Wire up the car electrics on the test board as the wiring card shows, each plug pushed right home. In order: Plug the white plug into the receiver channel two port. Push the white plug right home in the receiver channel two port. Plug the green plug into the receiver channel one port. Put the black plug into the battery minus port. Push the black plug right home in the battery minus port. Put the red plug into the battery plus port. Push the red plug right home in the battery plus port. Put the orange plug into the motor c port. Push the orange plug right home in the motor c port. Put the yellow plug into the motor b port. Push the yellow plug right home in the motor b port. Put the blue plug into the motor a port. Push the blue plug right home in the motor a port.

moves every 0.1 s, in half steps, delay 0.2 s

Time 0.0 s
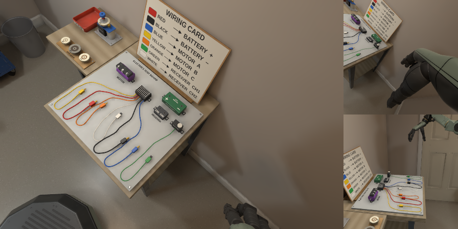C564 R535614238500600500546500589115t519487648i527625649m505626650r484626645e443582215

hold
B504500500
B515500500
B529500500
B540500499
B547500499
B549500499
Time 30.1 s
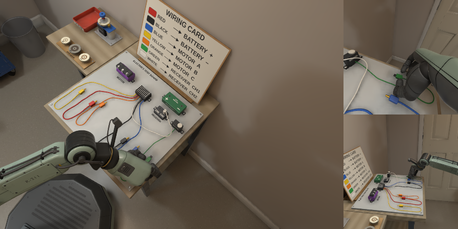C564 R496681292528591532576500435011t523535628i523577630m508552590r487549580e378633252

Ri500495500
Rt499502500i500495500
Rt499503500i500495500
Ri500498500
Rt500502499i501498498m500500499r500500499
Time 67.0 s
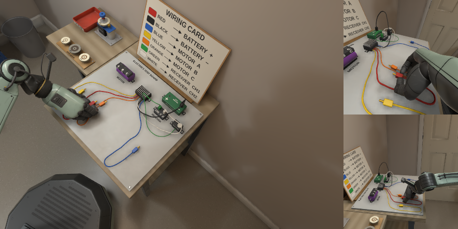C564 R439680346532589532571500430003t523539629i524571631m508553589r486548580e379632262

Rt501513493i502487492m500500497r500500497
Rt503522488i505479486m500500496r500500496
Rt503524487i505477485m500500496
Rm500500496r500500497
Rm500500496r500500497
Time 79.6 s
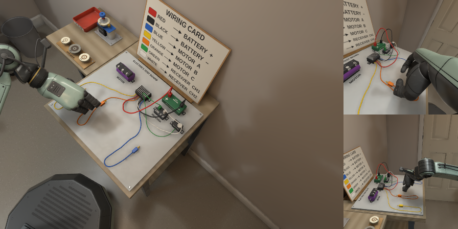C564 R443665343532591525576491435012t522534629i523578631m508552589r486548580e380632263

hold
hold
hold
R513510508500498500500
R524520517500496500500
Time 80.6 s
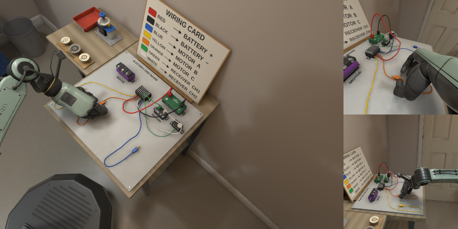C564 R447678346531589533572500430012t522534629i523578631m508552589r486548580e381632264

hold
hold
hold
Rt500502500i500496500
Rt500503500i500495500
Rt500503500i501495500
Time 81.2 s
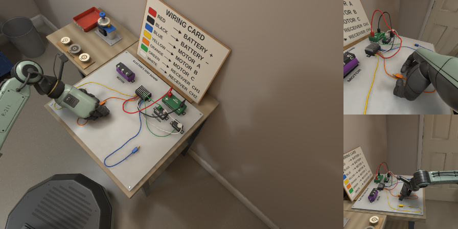C564 R448680346531589533572500431011t522534629i523578631m508552589r486548580e381632264

Rt500503500i501495500
Ri501495500
Rt500503500i500495500
Ri500495500
Rt500504500i500497500
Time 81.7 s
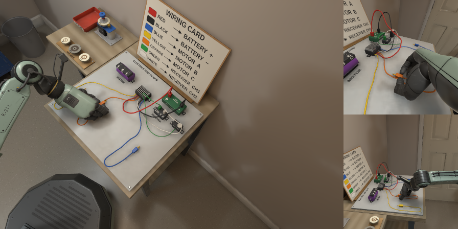C564 R448680346531589533572500431003t522539629i525570631m508552589r486548580e381632264

Rt500504498i501495497r500500499
Rt502514493i503486492m500500497r500500497
Rt503522487i505478485m500500496r500500496
Rt503524486i504477484m501500496r500500496
Ri504477484m501500496r500500497
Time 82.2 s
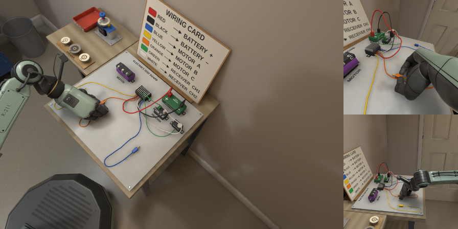C564 R448680346531589533572500431000t522541628i526567631m508552587r486549578e381632264

Rm500500496r500500497
Rt504524486i505476483m500500496r500501497
Rm500500496r500501497
Rm500500496r500501497
hold
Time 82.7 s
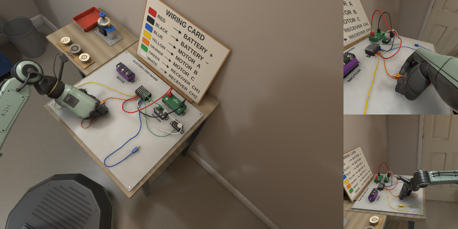C564 R448680346531589533572500431000t521542628i525567632m508552581r486549572e381632264

Rm500501498r500501497
hold
R498492501
R499476503497498499500m500501499r500501499
R500458507487492499500
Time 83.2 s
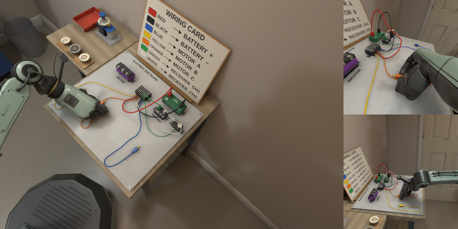C564 R448680346531589533572500431000t521542628i525567632m508553577r486551568e381632264

R499448516469480497500
R500444524459472497500
R499446530456470496500
R498448536455470495500
R499452540455470495500
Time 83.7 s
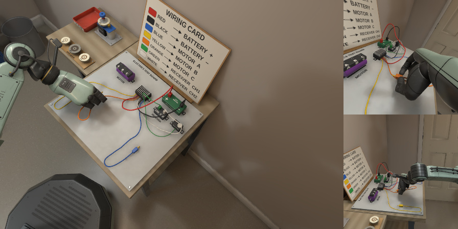C564 R448667350529594515582483446000t521542629i525567632m508554576r486552567e382631270

R500458546456470496500
R503462549456470496500
R505466553456470496500
R509472555456470496500
R512478555456470496500
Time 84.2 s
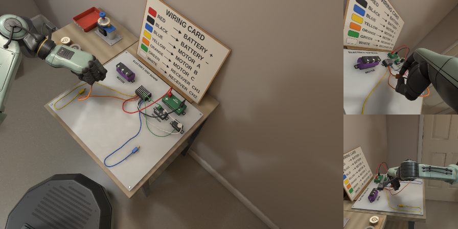C564 R448655360534593483592464483000t521542629i525567632m508554576r486552567e384626286

R516482555456470496500
R523488554458470495500
R531496552458470495500
R536504545457470498500
R541512538457468498500
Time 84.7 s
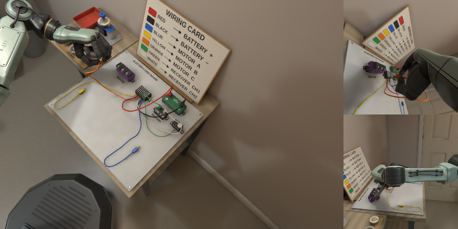C564 R453649375546577456589462526000t520542629i525567632m508554576r486552567e386619302

R545518527458468495500
R549526515458470495500
R548530503462472497500
R548534491467476498500
R542532483479482498500
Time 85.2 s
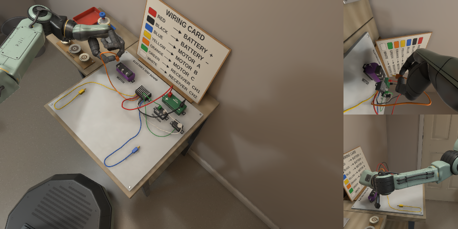C564 R466653382563553443575479563000t520542628i525567632m508554576r486552567e390613310

R532528483493492500500
R521518485
hold
hold
hold
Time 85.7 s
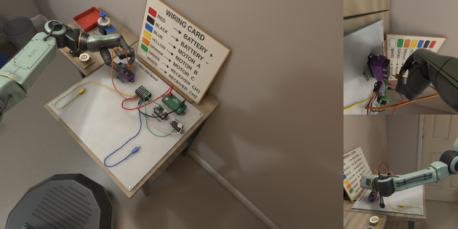C564 R475659379569545443568487572000t520542628i525567632m508554576r486552567e393615307

hold
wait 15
R500504500
R499508498
R499508498
R500510500
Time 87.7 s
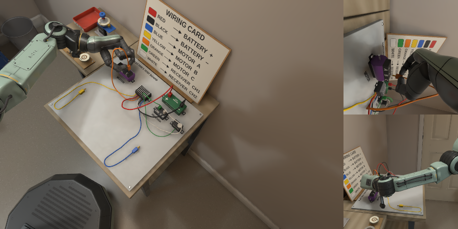C564 R475660379569545443568487572000t520542628i525567632m508554576r486552567e393615307

R500510500
R500510500
R499512498
R499514498
hold
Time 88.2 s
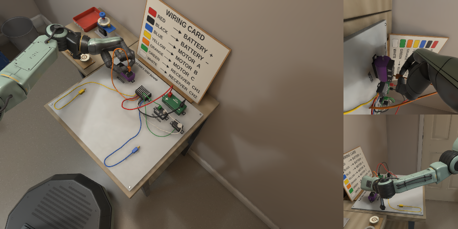C564 R475662379569545443568487572000t520542628i524567632m508554576r486552567e393614308

hold
R501508497
hold
hold
hold
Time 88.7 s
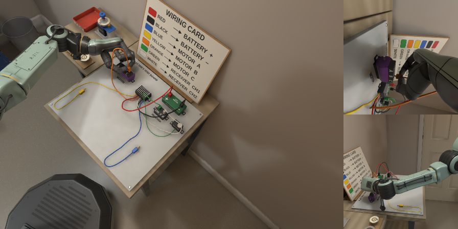C564 R475663379569545444568486572000t520542628i524567632m508554576r486552567e393614308

R499504498t503514493i503485491
R499500498t500501499i500498499
Rt499499500i499500500
Rt500499500i499501500
R500500500t500499500i500501500
R502496499t500499500i500501500
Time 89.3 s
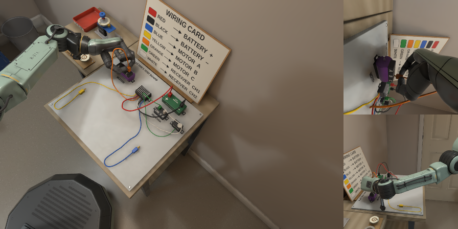C564 R475663379569545443568487572001t519541628i524568632m508554576r486552567e393615308

R503490498506498501500t500495500i499504499
R504484495511498502500t502492500i499509498m500499506r500498505
R503482493513498501500t502494500i499506498m500500507r500499506
R503480493512498499500t502499500m500500507r500499506
R502488496507500500500t501503500m500500507r500499506
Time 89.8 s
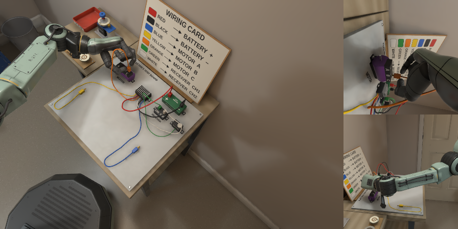C564 R475660378569549447567484572011t521534628i523576631m508553580r486550570e393616305

Ri500499500m500499506r500499506
Rr500499504
hold
Rm500500501
Ri500499500r500500501
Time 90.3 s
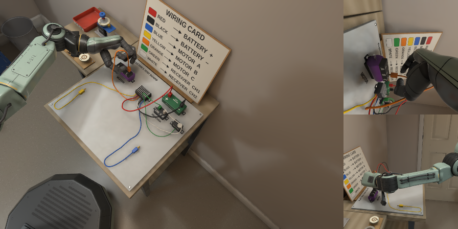C564 R476658378569551449567481572009t522536628i524576630m508552589r486549579e392618302

Rt500504500i500495500
hold
Ri500495500
Rt500502500i500495500
Rt500502500i500495500
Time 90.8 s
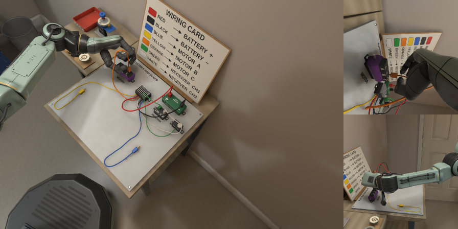C564 R475658378569551449567481572003t522540628i524571630m508552589r486549580e392618302

Rt500503500i500495500
Rt500504500i500495500
Rt500504500i500495499
Rt500504500i501495499
Rt500504500i501495499
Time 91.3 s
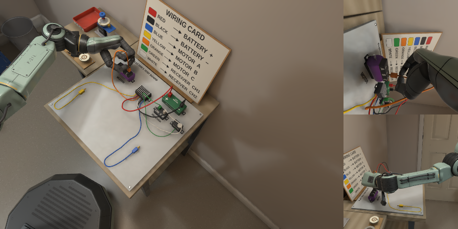C564 R475658378569551449567481572000t522544629i525564631m508552589r486549580e392618302

Rt500505500
Rt501504498i501495497r500500499
Rt502514492i503487491m500500497r500500497
Rt504522486i505479484m500499496r500500496
Rt504523485i505479483m500500496r500500496
Rt504523485i505479484m500500496r500500497
Rm500500496r500500497
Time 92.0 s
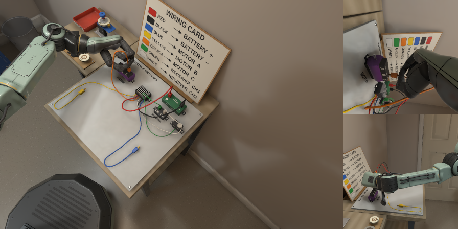C564 R475658378569551449567481572000t523548628i525560630m508552587r486549577e392618302

Rm500500496r500501497
Rm500500496r500501497
Rm500500496r500501497
R499502498m500500497r500501497
R499504498m500501497r500501497
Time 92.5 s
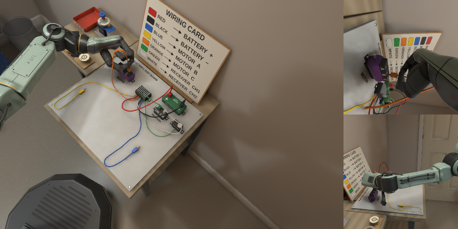C564 R475658378569551449567481572000t522548628i526560630m508552580r486550572e392618302

R499506498
R502510499m500501499r500501498
R501516497
R501522497
R499530496
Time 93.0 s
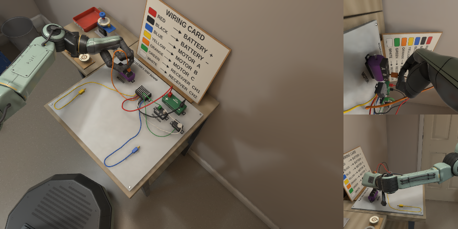C564 R475659378569551449567480572000t522548628i526560630m509553576r486551568e392618302

R499534496
R501530494
R499532491
hold
hold
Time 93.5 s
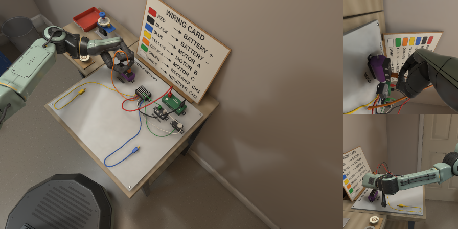C564 R475660378570551450567479571000t522548628i525561630m509554576r486551567e393618302

hold
R499516496
R499502498t503514490i503487490m500500502r500499503
R500498500t501499498i500503498m500500505r500499506
R499498498t500487502i498516501m500497509r500497511
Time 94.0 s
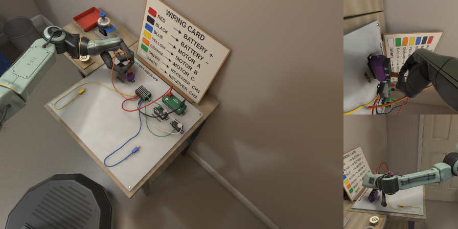C564 R475660377569552450567480571000t522549628i525561630m509554576r486551567e392618302

R499496498t500485502i497517502m499499510
R497494502t500486502i498515502r500499506
R485490510t500495500i499505501m500501504
R468482520t500500499i500499500
R446468530i500498500m500500501
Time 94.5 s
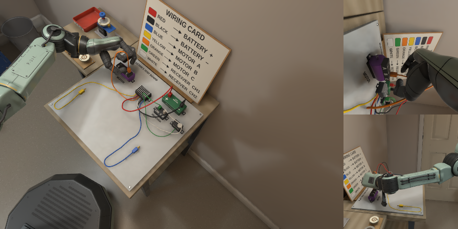C564 R475659378569551449567481572014t522533629i523580631m508552588r486548579e392618302

R426460534506504501500t500501500
R425460525522514504500
R435466511539526507500
R439472496546532510500
R440476483546532510500
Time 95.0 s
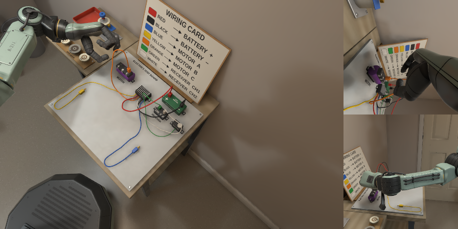C564 R458650385565558451572474564012t522534629i523579631m508552589r486548580e387617306

R441482471547532509500
R444490461547534509500
R448498453547534511500
R454504447547532511500
R456510443546532510500
